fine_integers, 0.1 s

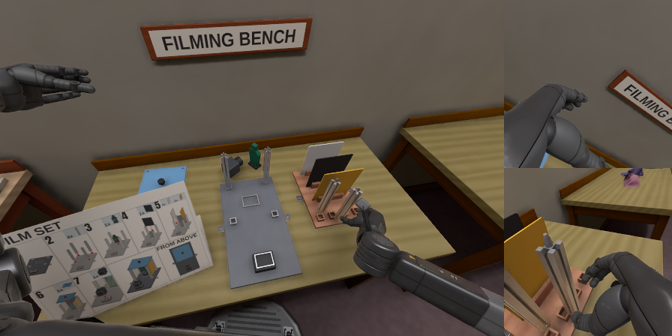R 391 -295 109, 60 24 -77, 37 -93 0, 46, tips 15 16 124, 24 77 125, 6 77 125, -10 40 66, -21 39 60. L 454 386 496, 59 -73 -34, -74 -66 12, 96, tips 15 12 123, 21 -106 124, 4 -106 125, -13 -107 122, -28 -104 102. Base. Head 4 49. Camera 68 6 691, 65 5 -75, 7 -100 0
39126,-29457,10941,-27873,-5323,-10117,4589,1524,1623,12418,2393,7686,12523,614,7738,12515,-969,4035,6587,-2143,3867,5987,45367,38626,49567,20366,-8159,13495,9600,1503,1196,12310,2112,-10564,12424,395,-10617,12530,-1256,-10691,12154,-2816,-10437,10222,0,0,0,698,8536

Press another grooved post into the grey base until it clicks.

39494,-29295,10502,-27869,-5318,-10117,4053,1524,2123,12418,2393,7186,12523,614,7238,12515,-973,4050,6532,-2125,3865,5997,45353,38630,49571,20367,-8158,13495,9600,1501,1195,12310,2112,-10563,12425,394,-10616,12531,-1257,-10692,12153,-2816,-10437,10222,-5,-10,0,698,8536
